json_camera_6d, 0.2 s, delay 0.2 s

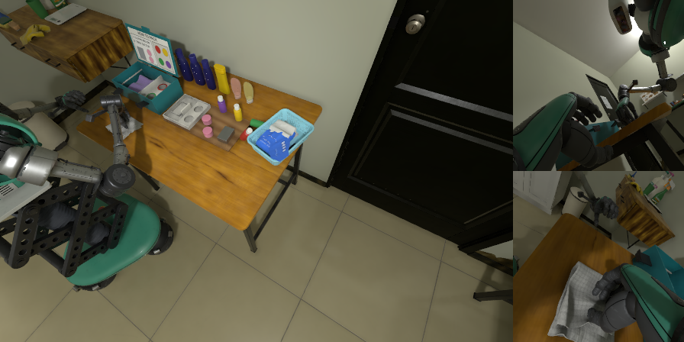R -629 -221 1119, 8 51 86, -70 -59 41, 21, tips 15 28 124, 21 64 125, 4 65 125, -12 60 122, -27 62 109. L -895 -333 1218, 91 42 -3, -17 42 89, 50, tips 15 -14 125, 21 -79 125, 4 -79 126, -13 -80 121, -27 -82 109. Base. Camera 1528, -7 -51 -86
{"right": {"position": [-0.629, -0.221, 1.119], "rotation": [-0.713, 0.629, -0.310, -0.697, -0.587, 0.412], "gripper": 0.021, "thumb": [0.015, 0.028, 0.124], "index": [0.021, 0.064, 0.125], "middle": [0.004, 0.065, 0.125], "ring": [-0.012, 0.060, 0.122], "little": [-0.027, 0.062, 0.109]}, "left": {"position": [-0.895, -0.333, 1.218], "rotation": [-0.384, 0.804, -0.455, -0.169, 0.423, 0.890], "gripper": 0.050, "thumb": [0.015, -0.014, 0.125], "index": [0.021, -0.079, 0.125], "middle": [0.004, -0.079, 0.126], "ring": [-0.013, -0.080, 0.121], "little": [-0.027, -0.082, 0.109]}, "base": [0.000, 0.000, 0.000]}

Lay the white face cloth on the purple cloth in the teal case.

{"right": {"position": [-0.670, -0.239, 1.135], "rotation": [-0.722, 0.618, -0.309, -0.688, -0.595, 0.416], "gripper": 0.021, "thumb": [0.015, 0.029, 0.124], "index": [0.022, 0.064, 0.125], "middle": [0.004, 0.065, 0.126], "ring": [-0.012, 0.060, 0.122], "little": [-0.027, 0.063, 0.109]}, "left": {"position": [-0.895, -0.333, 1.218], "rotation": [-0.384, 0.804, -0.455, -0.169, 0.423, 0.890], "gripper": 0.050, "thumb": [0.015, -0.014, 0.125], "index": [0.021, -0.079, 0.125], "middle": [0.004, -0.080, 0.126], "ring": [-0.013, -0.080, 0.121], "little": [-0.027, -0.082, 0.109]}, "base": [0.000, 0.000, 0.000]}
